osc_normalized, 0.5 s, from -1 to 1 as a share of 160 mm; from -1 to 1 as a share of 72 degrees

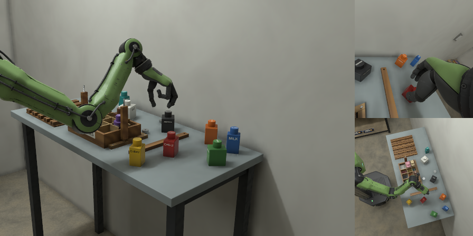R 579 -422 172, 2 -1 -100, 60 -80 2, 39, tips 15 19 125, 24 74 126, 7 74 125, -10 40 66. Base. Camera -411 -1288 557, 74 59 -32, 63 -77 4

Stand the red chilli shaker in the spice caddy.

[-0.106, -0.363, -0.236, 0.011, 0.016, -0.191, 0.16, 0.000, 0.000, 0.000, 0.000, 0.006, 0.000, 0.000, 0.006, 0.000, 0.000, 0.000, 0.000, 0.000, 0.000, 0.000]
